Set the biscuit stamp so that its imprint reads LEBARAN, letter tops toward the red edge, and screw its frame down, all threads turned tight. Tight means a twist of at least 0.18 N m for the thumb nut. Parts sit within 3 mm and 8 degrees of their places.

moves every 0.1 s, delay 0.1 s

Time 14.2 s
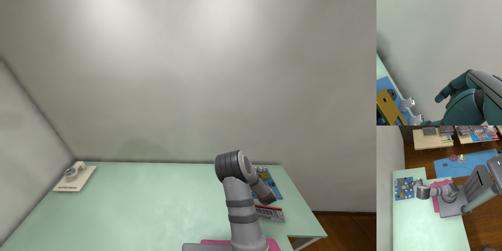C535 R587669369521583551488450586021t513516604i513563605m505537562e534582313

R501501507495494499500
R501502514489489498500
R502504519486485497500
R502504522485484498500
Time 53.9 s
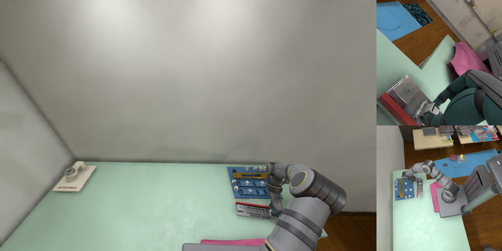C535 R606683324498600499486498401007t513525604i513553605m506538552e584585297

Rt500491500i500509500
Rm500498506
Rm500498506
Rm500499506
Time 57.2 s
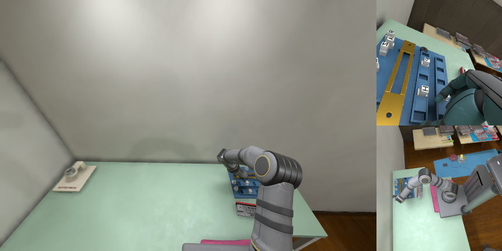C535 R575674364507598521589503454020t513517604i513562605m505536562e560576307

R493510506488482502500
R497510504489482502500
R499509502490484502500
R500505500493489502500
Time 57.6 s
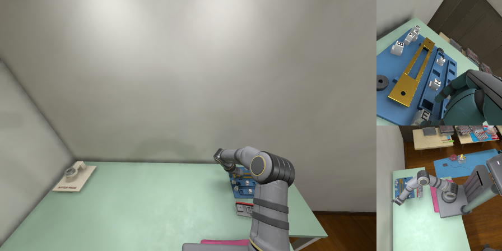C536 R571680364501600505598500479020t513517604i513562605m505536562e560582308

R501502500
hold
hold
hold
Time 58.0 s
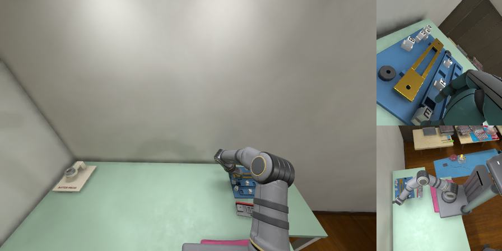C536 R571681364500600500599500485020t513517604i513562605m505536562e560583308

R500505500t500505500i500495500
R500510500500499500500
R501512500i500495500
R501510500500498500500t500504500i500495500
R501507500t500504500i500495500
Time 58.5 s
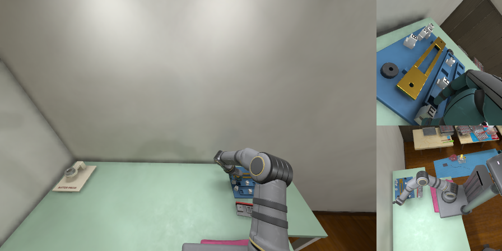C536 R571684364500600500599500486014t513521604i513558605m505536562e560584309

Ri500495500
Rt499504500i500494500
Rt499504500i500494500
Rt499504500i500494500
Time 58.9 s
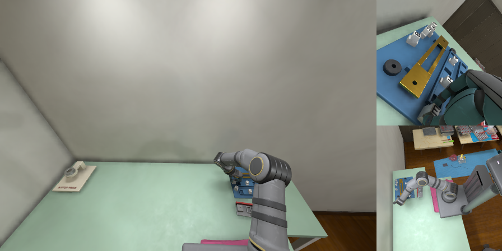C536 R571686364500600500599500488006t513525605i513552606m505536562e560585309

R500497500t500502499i500497499
R500489500t501506498i501493497m500500499
R500480500501501500500t502510497i502490496m500500497
R501475499504506499500t502512496i502490496
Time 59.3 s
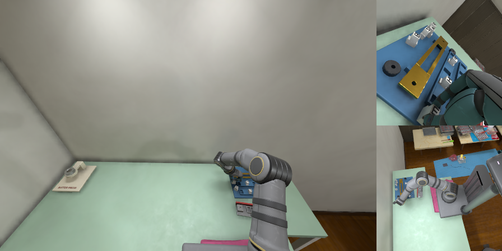C536 R571683364500600500599500487005t513526604i513549605m505536562e560583308

R503476497507511498500i502490497m500500497
R506479495510515498500t501511497m500500497
R510482492512517498500
R514485490512518498500i501489496m500500497
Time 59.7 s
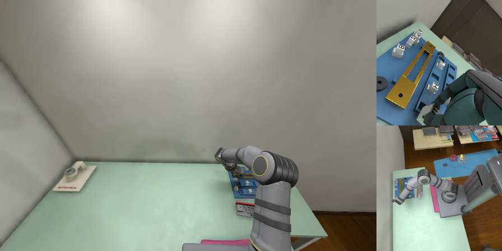C536 R572675364502600508597500476003t513527604i514550606m505537558e559579305

R517487488512518498500
R519489487512518499500
R520491486512517499500m500500498
R520493486512517499500
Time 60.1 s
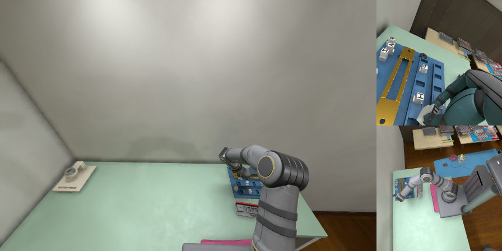C536 R579670359509597525587504452004t513526604i513549605m505537556e560572299

R520495485512517499500
R519496482511518500500m500501498
R519497480510518500500
R518499478507519502500
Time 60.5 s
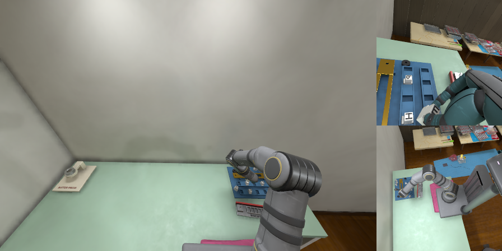C535 R587666355517592536574513434004t513526604i513549605m505537553e561567296

R518500476504520504500
R516501475501520506500
R514502475498520508500
R512503476496519509500
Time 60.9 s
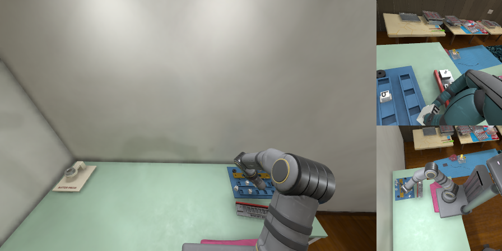C535 R593666347521590537557519420004t513526604i513549605m505538553e563565294

R511504477494518509500
R510504477493518509500
R509505478493518509500
R509505479492517510500
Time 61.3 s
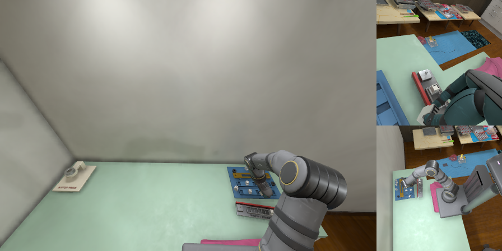C535 R597668337518595524530518407004t513526604i513549605m505538553e569567292

R509505481492517510500
R508504483492517509500
R507505484492518509500
R506506486491518509500
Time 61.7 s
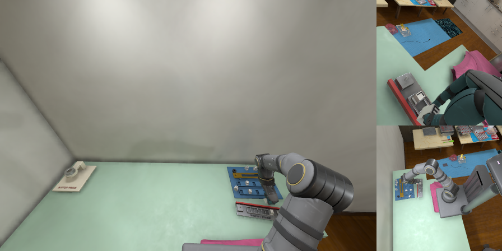C535 R599670330511599513510512401004t513526604i513549605m505538553e573570292

R506507488492517509500
R505510492494512506500
R503513495496508504500
R501510498
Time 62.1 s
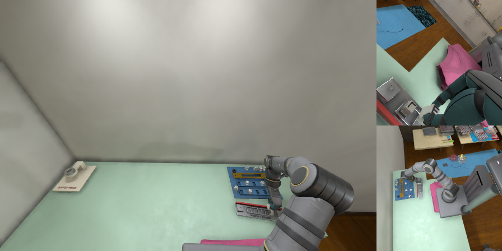C535 R601673325501600501487501401004t513526604i513549605m505538553e579577295

hold
hold
hold
R500501500499500500500
R501503500498500502500e507507500
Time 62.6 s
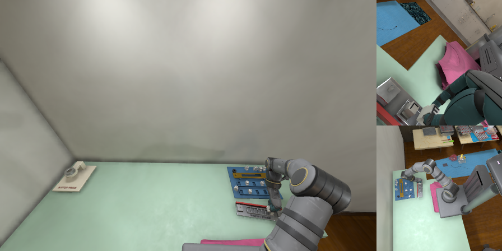C535 R601675324500600500484500401004t513526604i513549605m505538553e580579295

R501505499497500502500e510510500
R501506499e510509499
R501506500e506507499
R500506500
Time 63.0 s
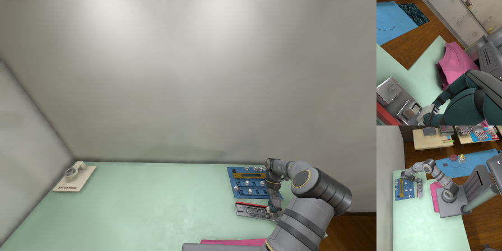C535 R602677324498600497484497401004t513526604i513549605m505538553e583582295

R500506500
R500506500
R500506500
R500506500
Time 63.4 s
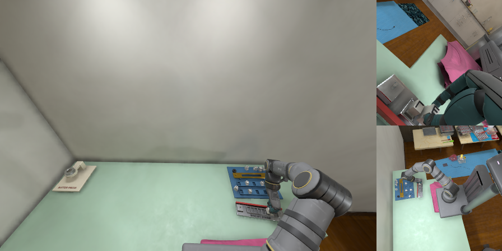C535 R602679324498600497484497401004t513526604i513549605m505538553e584583295

R500506500
R500506501
R500505500
R500504500
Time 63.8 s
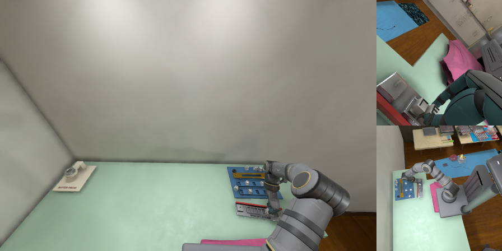C535 R602681324498600497484497401004t513526604i513549605m505538553e584584296

R500504500
hold
R500502501
hold
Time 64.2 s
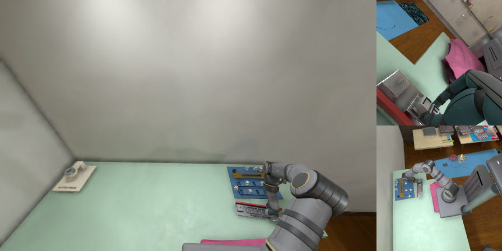C535 R602683324498600497484497401004t513526604i513549605m505538553e585585296

hold
R500500500
hold
Rt500508498i501492498
Rt500503499i500497499
Rt500499500i500501500
Rt500499500i500501500
Rt500498500i500502500
Rt501498500i500502500
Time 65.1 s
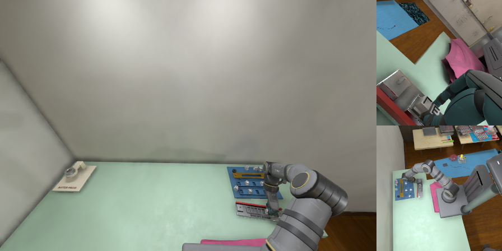C535 R602683324498600497484497401008t513524604i513551606m505538553e585586296

Rt500494500i499507500m500500501
Rt500491500i500511500m500500502
Rt500493500m500499506
Rt500496500m500499504
Rm500499506
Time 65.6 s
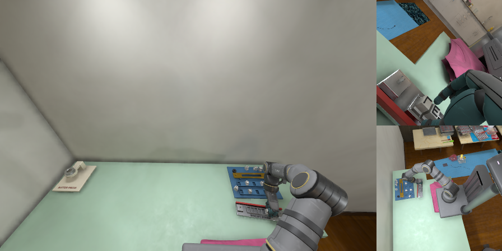C535 R602683324498600497484497401019t513517604i513561606m505537555e585586296

Rm500500505
hold
hold
R500498500
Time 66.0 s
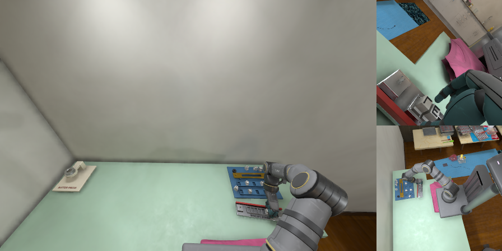C535 R602683324498600497484497401021t513516604i513563606m505537562e585586296

R500490500501499500500
R500483500502497499500
R499482501504492496500
R499486502506486493500
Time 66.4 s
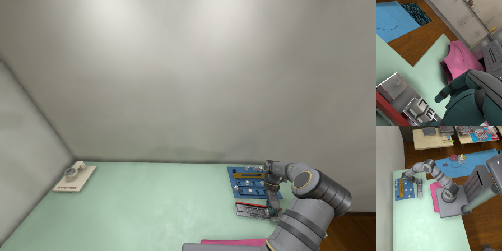C535 R602679324500600500489500401021t513516604i513563606m505537562e583581294

R498490505508483491500
R498492507508482490500
R499494508508482490500
R499494510507481490500
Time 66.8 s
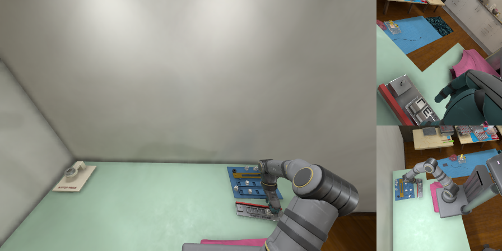C535 R602675327511599511512510401021t513516604i513563606m505537562e577573292

R499495511506481490500
R499495513505481490500
R499495514503481491500
R499495516502480491500
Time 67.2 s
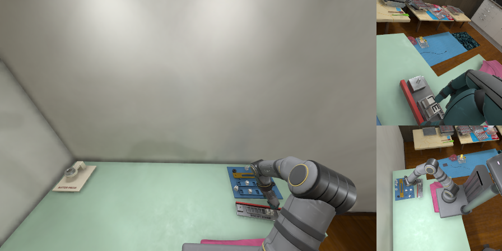C535 R602673332519596521538513408021t513516604i513563606m505537562e572569292

R499496516501479491500
R499496516501479491500
R499497517501480491500
R500497517501480491500
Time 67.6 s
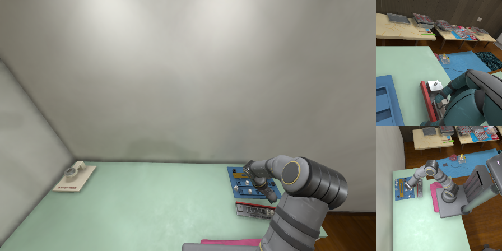C535 R601672338524593529562508422021t513516604i513563606m505537562e568568293

R500497517500480491500
R500497516500480490500
R499497517500481490500
R499498517500481490500
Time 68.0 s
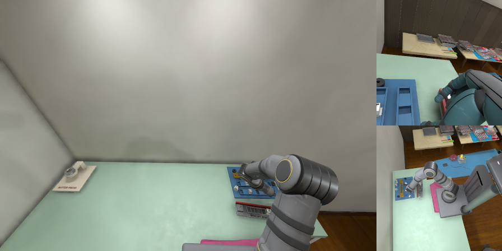C535 R601671344527590535581499441021t513516604i513563606m505537562e565567295

R499498517500481489500
R500498517500480489500
R500498517500480489500
R500499517499481489500
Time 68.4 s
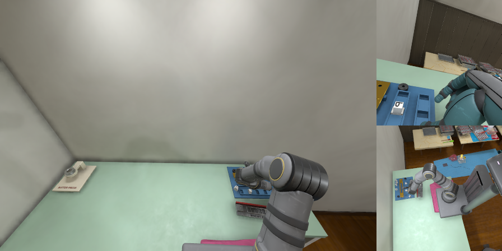C535 R601670351529586542592487463021t513516604i513563606m505537562e563568297

R499500517498481490500
R499500518497481490500
R500499518496481490500
R500500518496481490500
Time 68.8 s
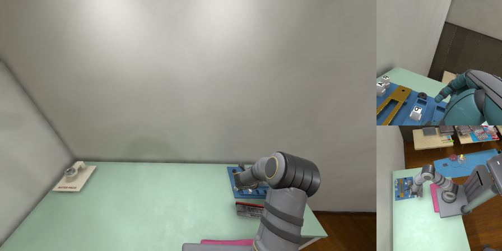C535 R601670357530584546596475484021t513516604i513563606m505537562e562570299

R500500518496481490500
R499501518496480490500
R499501518496480490500
R500502517496481490500
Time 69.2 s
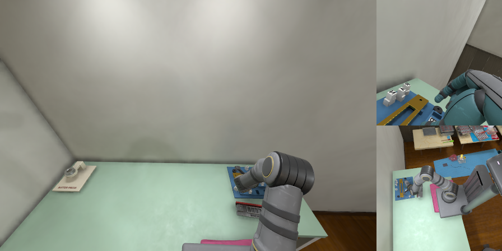C535 R601670365528583548591461514021t513516604i513563606m505537562e562572302

R500501517496481489500e506507505
R500502518496481489500
R500502518496481489500
R499503518496481490500
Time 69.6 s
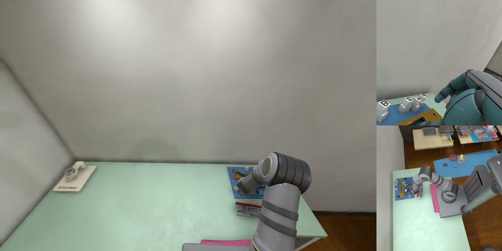C535 R601671372528582551578450537021t513516604i513563606m505537562e564576304

R499503517496481490500
R499503517496481489500
R500503517495482489500
R499503518494482490500
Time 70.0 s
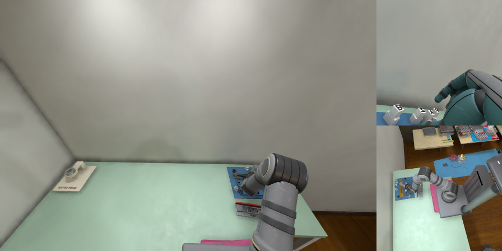C535 R600672377527581553562444555021t513516604i513563606m505537562e565578306

R499503517492482491500
R500503515491482493500
R500503514488482495500
R500502513487483497500
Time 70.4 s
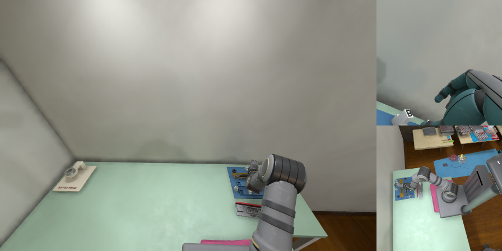C535 R600674384523585548538447576021t513516604i513563606m505537562e567580306

R500501512486483497500
R500502511486483498500
R501502511485483499500
R500503510485483499500
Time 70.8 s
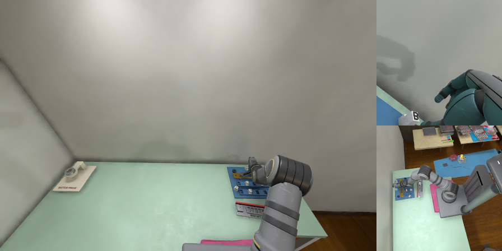C535 R599675388517591538520459589021t513516604i513563606m505537562e569579305

R500504508486483500500
R497507506486482501500e548522476
R498507504488485501500e563537464
R503502503492488500500e565553457
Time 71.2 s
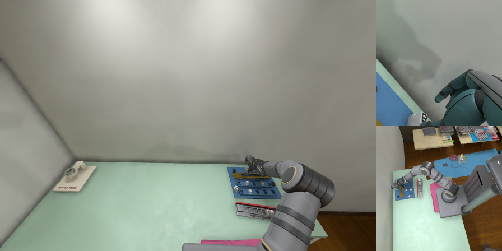C536 R597680388509597522498478598021t513516604i513563606m505537562e579585298

R506496503495491500500e551557462
R505496502494489501500
R502500502491486502500
R500503502489483503500
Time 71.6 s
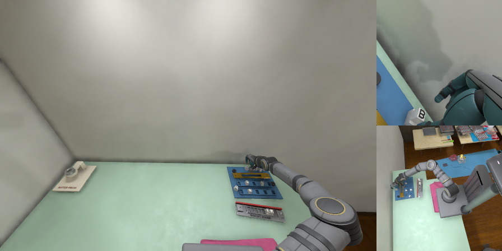C535 R600678391506599512484489598021t513516604i513563606m505537562e599607287

R499504502488482504500
R498503502490484504500
R498502501494489502500
hold
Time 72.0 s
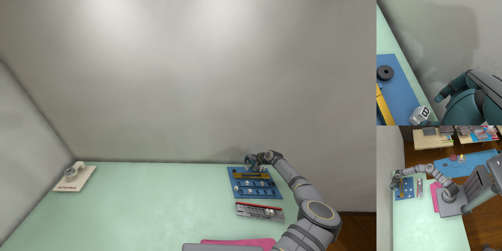C536 R599681389500600500464500593021t513516604i513563606m505537562e597618290

hold
hold
hold
hold
R499500500e496482505
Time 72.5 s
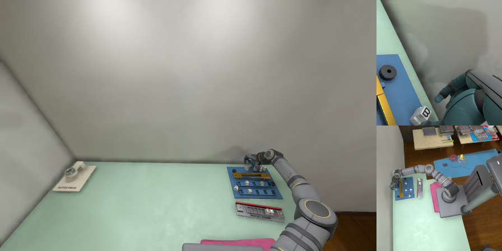C535 R600679391500600500464500593021t513516604i513563606m505537562e597616292

Re494475507
Re492474509
Rt500501500i500498500e492481509
R501503500t500505500i500494500
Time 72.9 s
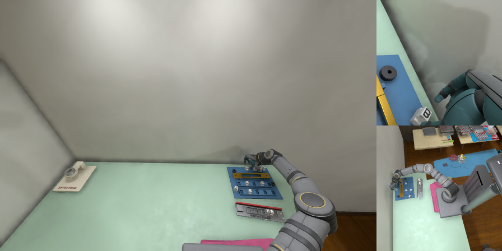C535 R599680391500600500464500593021t513516604i513562606m505537562e594608295

R500508500
R499512499t500505500i500493500
R499512499t500504500i500493500
R500507500t500504500i500493500
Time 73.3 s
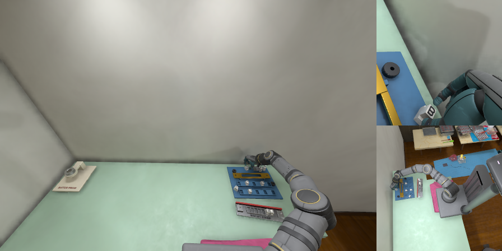C535 R599683391500600500464500593013t513521604i513556606m505537562e594608296

R500503500t500504500i500493500
Rt500504500i501493500
Rt500504500i501493499
Rt500502499i501495498
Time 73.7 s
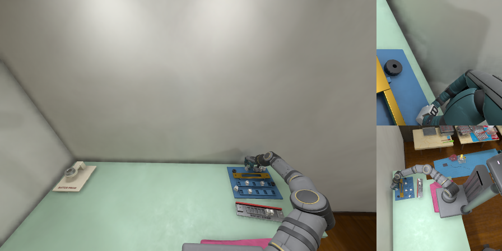C536 R598686389500600500463500593006t513524605i513549607m505537562e594611294

Rt500507498i501492497m500500499
R500492500t501512497i502489496m500500497
R500481500t501512496
R499476500502504499500t501513497i501489496m500500497
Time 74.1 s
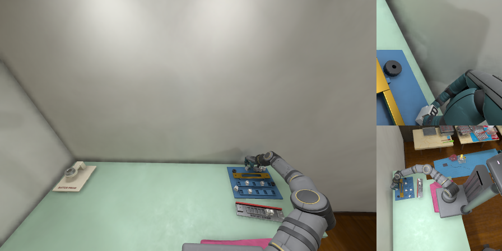C536 R599683389500600500463500593005t513525604i514547606m505537560e594609294

R499480499506510498500t501512497i501488496m500500497
R499486497510515497500
R499489495512517497500
R499490493512518498500m500500497
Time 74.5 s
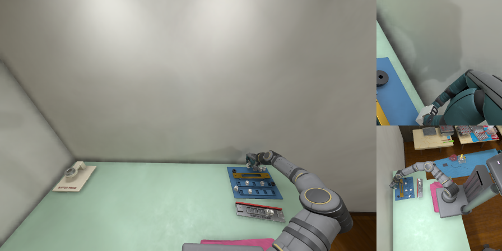C536 R598677388505599510479491597005t513525604i513547606m505537557e594598289

R499491492512518498500
R499492491513518498500
R499493489513518499500t502511497m500500498
R500493488514517500500
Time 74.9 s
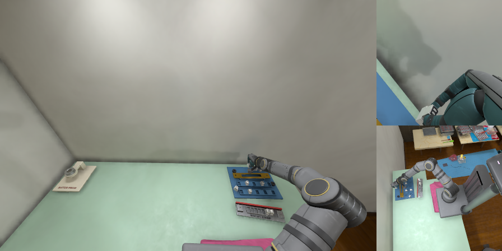C535 R599672387511596525502475597005t513525605i513547606m505537554e586582292

R500493487514517500500
R500494487514517500500
R500495487514517500500
R501496486514517501500
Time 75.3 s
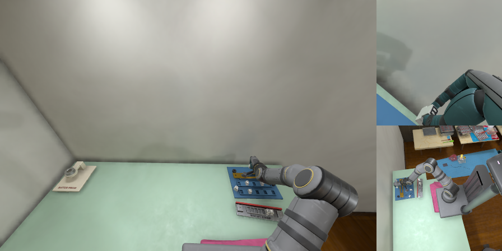C535 R599670382517590539523458588005t513525605i513547606m505537553e579576293

R500497486514517502500
R500497486513517504500
R499497485512517505500
R500497485510518507500
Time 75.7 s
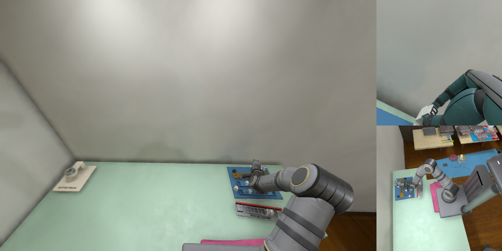C535 R599668378523584549541446574005t513525605i513547606m505537553e579576294

R500497485507518509500e500499499
R500497485505519510500e500497497
R500498484504519511500e498496497
R500498484504519511500
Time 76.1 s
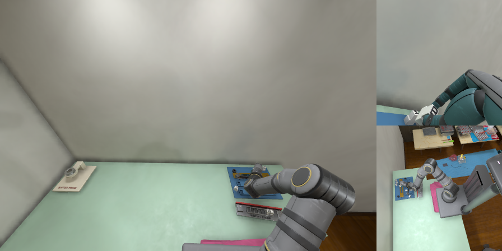C535 R599667371525583550565447554005t513525605i513547606m505537553e578575293

R500497485505519511500
R500498485505519510500
R500498484504519510500
R500499484504518511500
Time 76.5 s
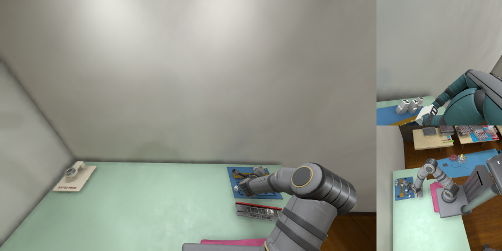C535 R599666365526583549583454532005t513525605i513547606m505537553e577573293

R500499484504518511500
R499499484504519510500
R499499485504519510500e501498497
R499499485504519510500
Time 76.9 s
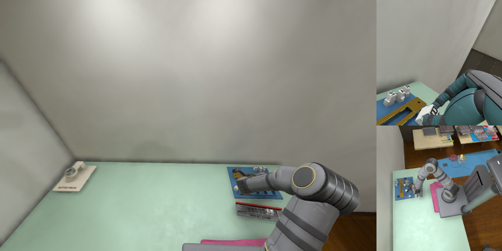C535 R599666359527584548594466508005t513525605i513547606m505537553e576571291

R500500484504519510500
R500501484503519511500
R500501485502519511500
R500501486501519511500
